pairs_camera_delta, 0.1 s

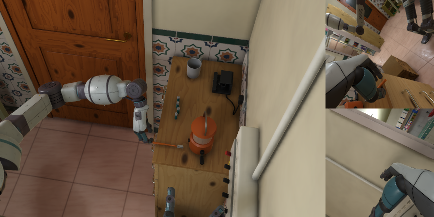R 87 257 1002, 39 -84 37, 91 29 -29, 119, tips 21 -14 152, 30 130 154, 6 130 155. L -69 128 1813, 40 56 72, 16 -82 55, 32, tips 22 -32 153, 30 -84 155, 6 -84 154. Camera 1618, 1 -56 -83

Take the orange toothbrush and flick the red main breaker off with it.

R: position x=+0 y=+0 z=+0 | L: position x=+1 y=+2 z=+1 rotation rx=-0.1 ry=-0.3 rz=+0.2 grip=+1 thumb thumb_x=+0 thumb_y=+0 thumb_z=+0 middle middle_x=+0 middle_y=-1 middle_z=+0
